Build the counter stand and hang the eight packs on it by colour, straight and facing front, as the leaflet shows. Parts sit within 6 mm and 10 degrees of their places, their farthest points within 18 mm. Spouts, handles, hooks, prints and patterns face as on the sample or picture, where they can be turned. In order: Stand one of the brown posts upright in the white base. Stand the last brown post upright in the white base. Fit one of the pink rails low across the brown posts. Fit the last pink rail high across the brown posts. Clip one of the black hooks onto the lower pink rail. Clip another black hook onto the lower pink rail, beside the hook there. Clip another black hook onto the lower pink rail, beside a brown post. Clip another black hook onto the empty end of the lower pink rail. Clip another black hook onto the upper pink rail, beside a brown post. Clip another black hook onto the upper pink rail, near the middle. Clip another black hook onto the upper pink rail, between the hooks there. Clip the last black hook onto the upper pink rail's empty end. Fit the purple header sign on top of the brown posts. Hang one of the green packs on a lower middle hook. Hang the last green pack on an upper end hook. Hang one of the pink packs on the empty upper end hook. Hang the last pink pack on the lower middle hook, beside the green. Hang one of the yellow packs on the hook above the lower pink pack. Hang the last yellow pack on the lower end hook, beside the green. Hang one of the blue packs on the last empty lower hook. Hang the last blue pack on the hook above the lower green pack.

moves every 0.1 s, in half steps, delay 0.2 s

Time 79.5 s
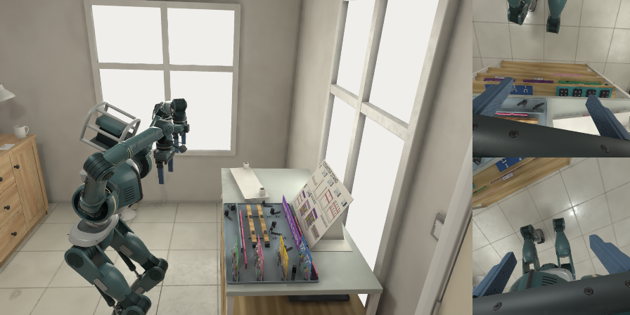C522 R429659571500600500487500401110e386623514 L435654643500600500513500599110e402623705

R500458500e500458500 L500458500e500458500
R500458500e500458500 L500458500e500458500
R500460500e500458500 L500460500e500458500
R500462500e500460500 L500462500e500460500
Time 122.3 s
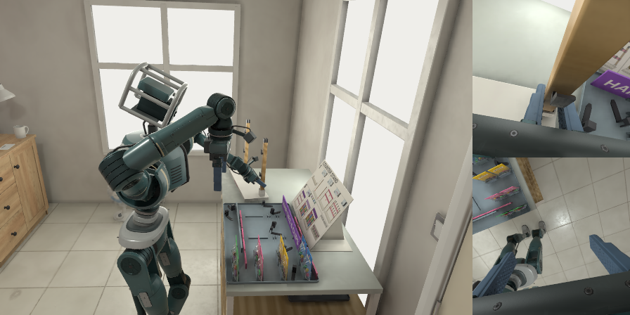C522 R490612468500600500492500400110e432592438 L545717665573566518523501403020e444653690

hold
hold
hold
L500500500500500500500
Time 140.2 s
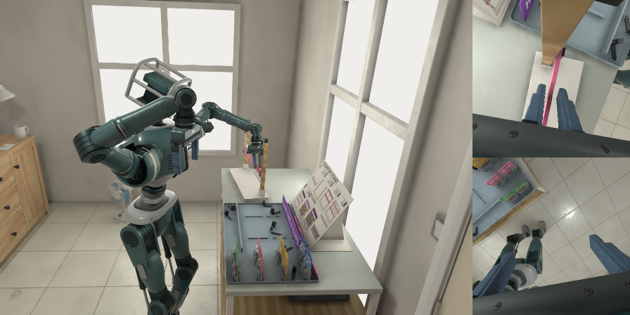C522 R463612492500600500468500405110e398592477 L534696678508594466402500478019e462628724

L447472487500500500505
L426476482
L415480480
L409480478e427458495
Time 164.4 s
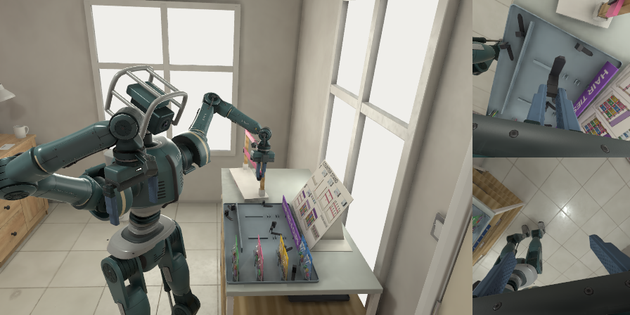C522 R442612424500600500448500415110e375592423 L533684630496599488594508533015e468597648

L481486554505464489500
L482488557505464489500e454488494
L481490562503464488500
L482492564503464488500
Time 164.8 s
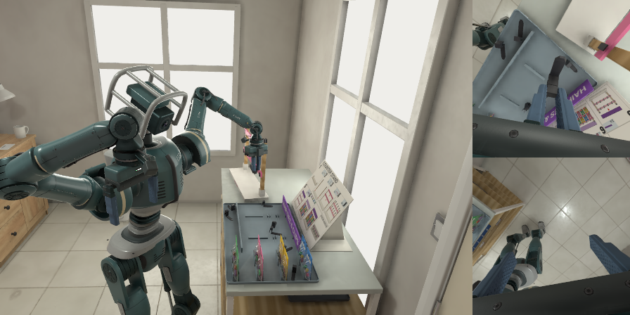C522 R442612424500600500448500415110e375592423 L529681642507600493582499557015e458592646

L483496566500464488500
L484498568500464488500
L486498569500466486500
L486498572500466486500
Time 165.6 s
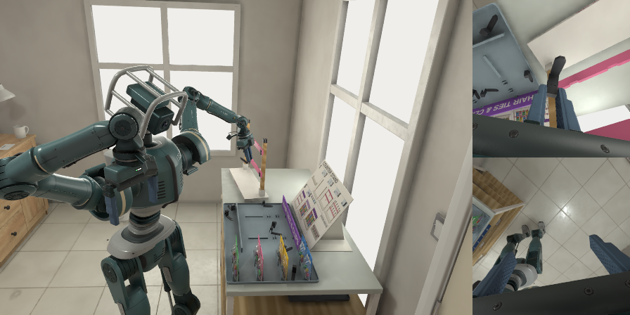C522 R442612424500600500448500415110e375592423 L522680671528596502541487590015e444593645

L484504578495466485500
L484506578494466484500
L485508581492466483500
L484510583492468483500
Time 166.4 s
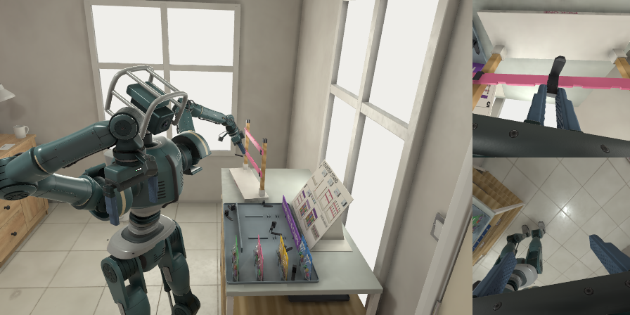C522 R442612424500600500448500415110e375592423 L515683705548587510490494599015e437610652

L525510545496486492500
L533508529498492496500
L529506514
L522504507
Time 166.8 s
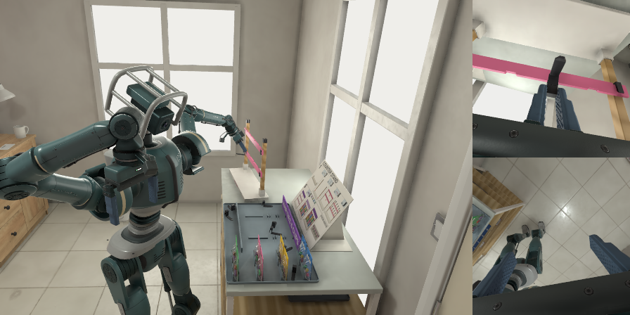C522 R442612424500600500448500415110e375592423 L519685716552585512479499598015e443617655

L511502502
hold
hold
hold
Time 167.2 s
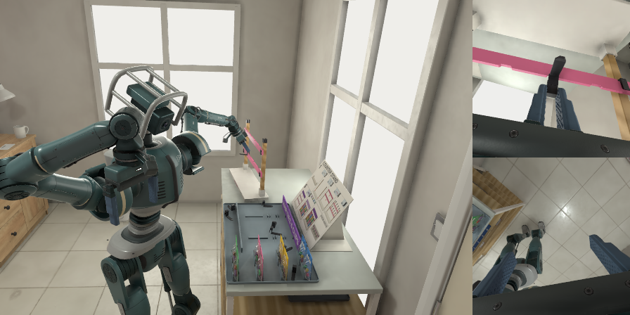C522 R442612424500600500448500415110e375592423 L522686717552585513478499598015e446618656

L502502501
L504506501501500498500
L509512501
L511516502
L509512504502500501500
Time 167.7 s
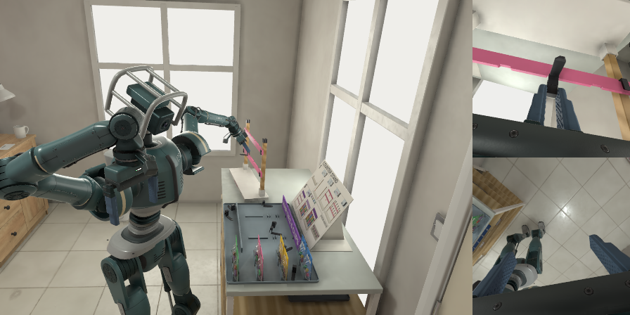C522 R442612424500600500448500415110e375592423 L523687717552584513478498598015e446618656

L508508503
L506504502
L506504502
L503506502
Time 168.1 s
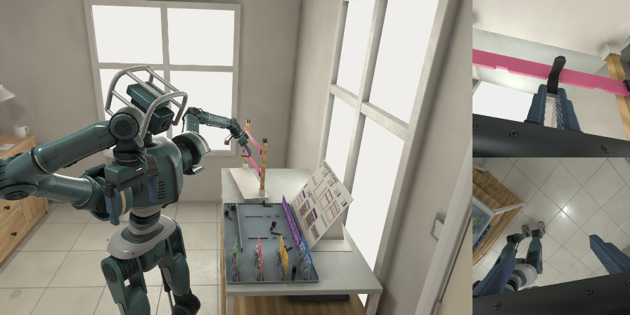C522 R442612424500600500448500415110e375592423 L525689717552584514478497598015e448620657

L502510501
L500514500
L500518500
L498516499
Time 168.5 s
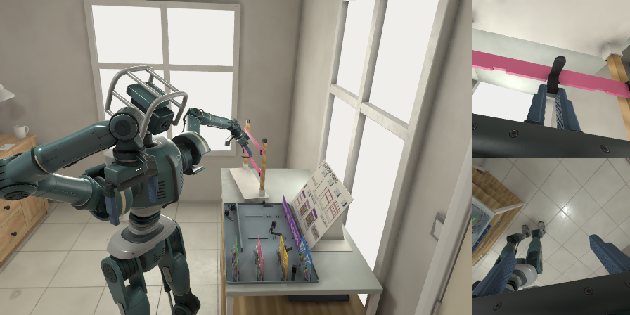C522 R442612424500600500448500415110e375592423 L525691718552584514478497598015e449621657

L498510499
hold
hold
hold
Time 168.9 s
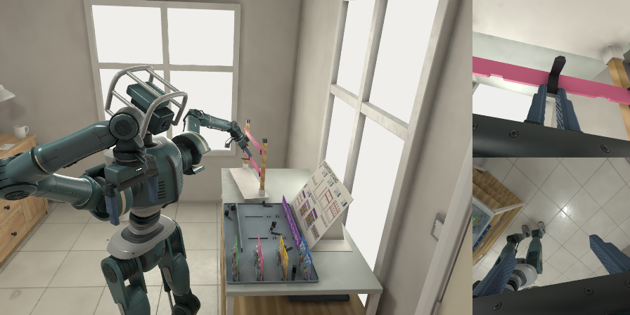C522 R442612424500600500448500415110e375592423 L525694717552584514478497598015e449622657

L500500500500500500511
hold
hold
hold
L498498499
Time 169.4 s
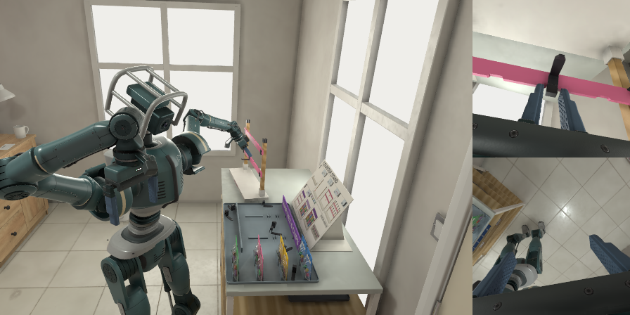C522 R442612424500600500448500415110e375592423 L525694717552584514478497598026e449622657

L496494499
L487486498
L473480494
L454474489e450484489
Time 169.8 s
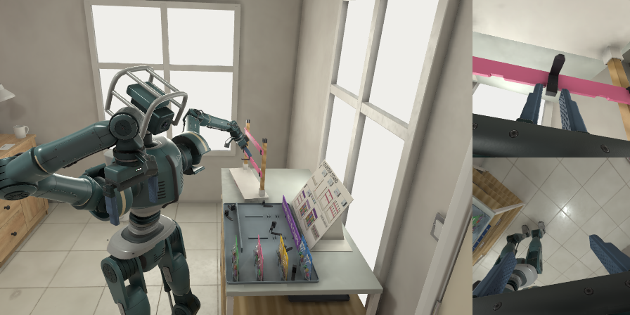C522 R442612424500600500448500415110e375592423 L524692717552584514478497598026e448621657

L433470485e431480481
L432474484500500500508e436474477
L442482486
L457490486498502499500e473470482
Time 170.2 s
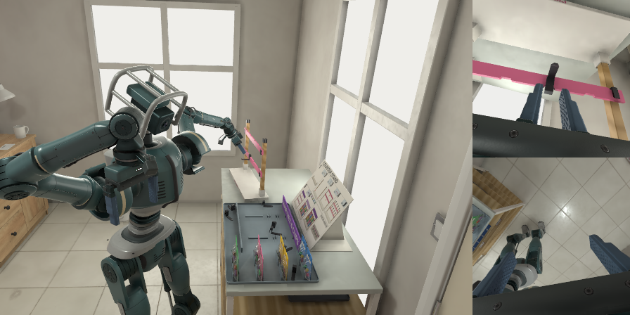C522 R441612424500600500448500415110e375592423 L511686714552584514478497597029e436616653

L462492489e502444482
L468492494e521436483
L476494496e520454487
L489498498
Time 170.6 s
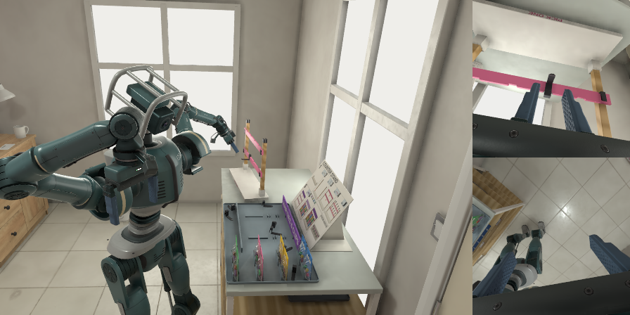C522 R442612424500600500448500415110e375592423 L503684712553584514479498598034e435606650

hold
hold
hold
B499499497
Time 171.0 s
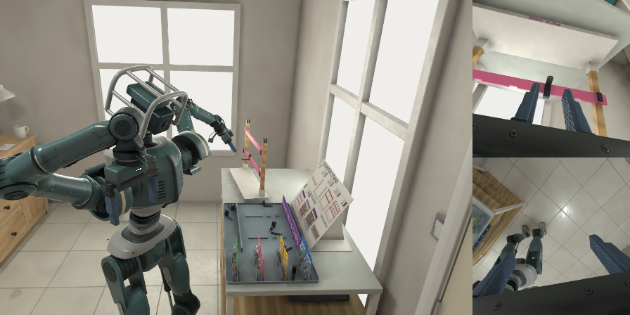C522 R442612424500600500448500415110e375592423 L501684712553584513479498598034e436604649

B494495485
B486489467
B479483450
B475480442
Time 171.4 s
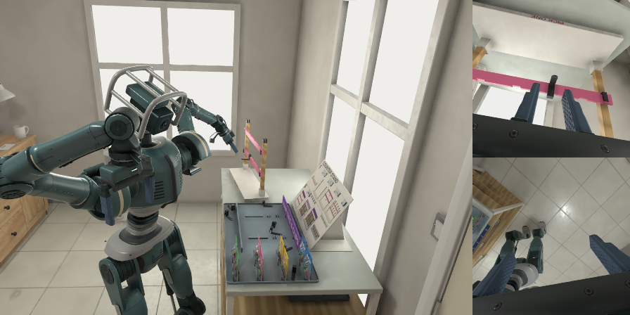C522 R434612422499600500444499417110e367592425 L507684708553584511483498599034e437604648

B476480444
B480484453
B487490469
hold
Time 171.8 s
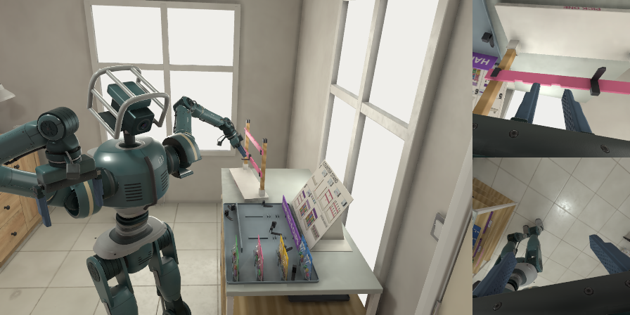C522 R401612420500600500431500427110e336592433 L519684689554584502499498600034e442604641

hold
hold
hold
hold
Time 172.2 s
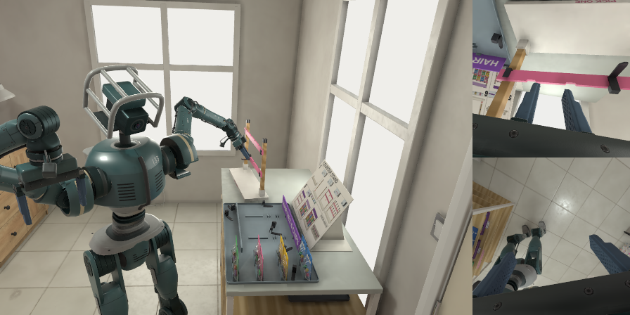C522 R398612420500600500430500429110e333592434 L521684687554584501501498600034e442604641

hold
hold
L501500491502504501500
L498498477501508503500e508480491
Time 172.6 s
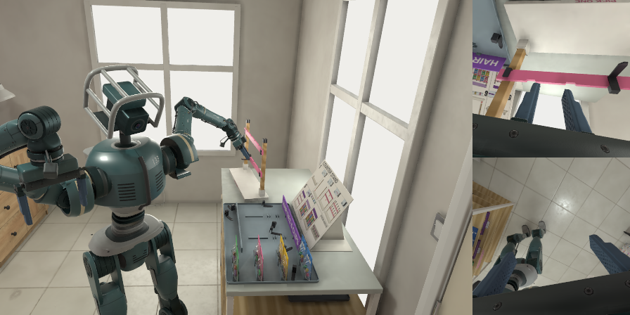C522 R398612420500600500430500429110e333592434 L521684687554584501501498600034e442604641

L498494456501516506500e520458480
L500494435502524508500e530446472
L499494418503530509500e537438465
L500494409502534511500e545438458
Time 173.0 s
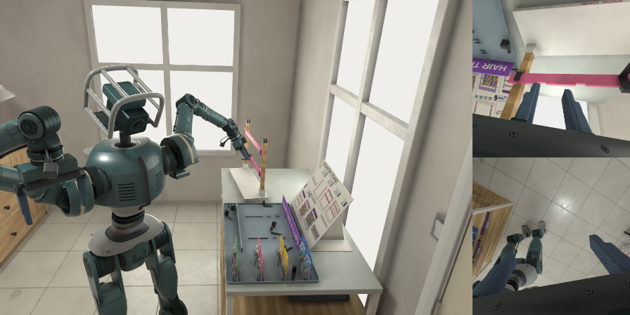C522 R398612420500600500430500429110e333592434 L521683679551586496512497599034e446596637

L501494407502536511500e544448459
L504498407501538510500e537462465
L509504410500538507500e529474474
L511508414500538507500e523484484
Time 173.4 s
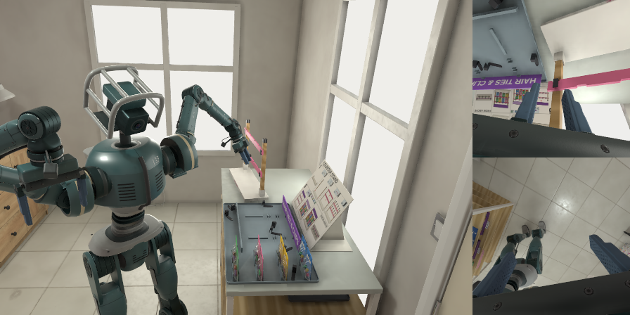C522 R398612420500600500430500429110e333592434 L521682659542590486538497593034e455585629

L513510418498536506500
L515512419497538508500
L516516422496538507500
L518518426497538505500
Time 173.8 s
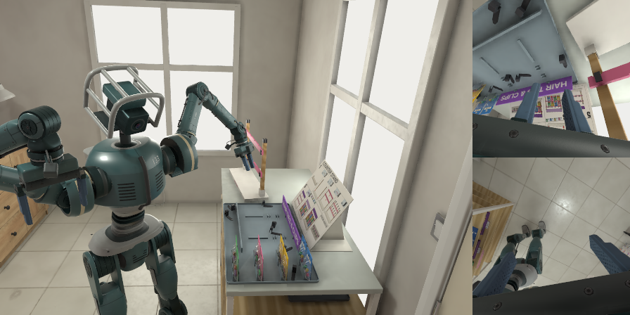C522 R398612420500600500430500429110e333592434 L524684641531592475562500579034e460583626

L521520428496538502500
L522522431494536501500
L526526435493536503500
L528530439492536502500
